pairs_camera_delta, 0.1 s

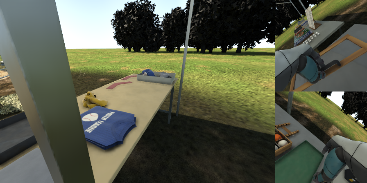R -1904 870 -1942, 2 93 36, 96 8 -26, 53, tips 21 8 153, 21 108 155, 9 54 93. L -1461 791 -1164, 1 93 37, -61 29 -73, 8, tips 22 -43 152, 33 -71 154, 9 -71 154. Base. Camera 437, -1 -93 -36

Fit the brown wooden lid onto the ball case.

R: position x=-1 y=+1 z=+0 grip=+1 thumb thumb_x=+0 thumb_y=+0 thumb_z=+0 index index_x=+0 index_y=+0 index_z=+0 middle middle_x=+0 middle_y=+0 middle_z=-1 | L: position x=-7 y=-42 z=-25 rotation rx=+0.0 ry=+0.5 rz=+0.2 grip=-8 thumb thumb_x=+3 thumb_y=-23 thumb_z=-8 index index_x=-2 index_y=+11 index_z=-4 middle middle_x=-1 middle_y=+11 middle_z=-5 | base forward=+0 left=+0 turn_left=+0.0
